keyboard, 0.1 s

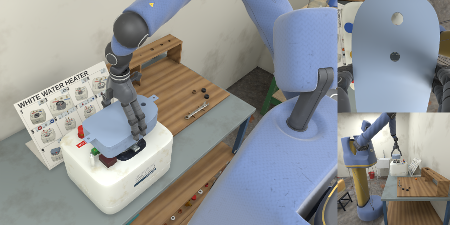R -106 780 757, 0 100 0, 72 0 -70, 148, tips 0 -86 177, 15 85 179, -15 85 179. Base. Camera 1113, 5 70 71, 100 -7 0

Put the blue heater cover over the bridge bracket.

> f2 x15
